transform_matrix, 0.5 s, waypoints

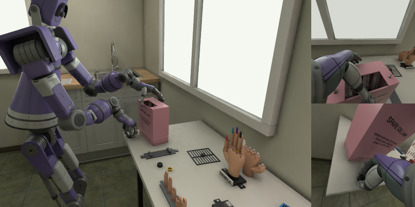R 382 51 16, 0 0 -100, 92 -40 0, 17, tips 16 29 124, 24 61 126, 6 61 125, -10 43 56. L 518 32 222, 24 -53 -81, -94 -32 -7, 96, tips 15 19 119, 21 -113 120, 4 -114 122, -13 -113 118. Base. Camera 348 -1075 607, 16 93 -33, 99 -16 0
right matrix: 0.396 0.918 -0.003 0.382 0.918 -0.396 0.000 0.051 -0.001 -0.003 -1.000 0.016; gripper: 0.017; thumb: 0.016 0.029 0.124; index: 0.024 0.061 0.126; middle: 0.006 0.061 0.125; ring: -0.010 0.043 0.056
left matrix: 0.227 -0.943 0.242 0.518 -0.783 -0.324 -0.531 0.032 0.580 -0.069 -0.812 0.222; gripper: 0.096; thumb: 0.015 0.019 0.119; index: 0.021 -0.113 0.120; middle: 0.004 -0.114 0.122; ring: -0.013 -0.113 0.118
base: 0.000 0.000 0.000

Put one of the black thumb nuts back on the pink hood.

right matrix: 0.244 0.970 -0.002 0.382 0.970 -0.244 -0.003 0.051 -0.003 -0.001 -1.000 0.082; gripper: 0.002; thumb: 0.018 0.046 0.118; index: 0.022 0.051 0.123; middle: 0.006 0.053 0.122
left matrix: 0.219 -0.948 0.233 0.471 -0.647 -0.319 -0.692 0.119 0.730 0.001 -0.683 0.247; index: 0.021 -0.112 0.120; middle: 0.004 -0.113 0.122
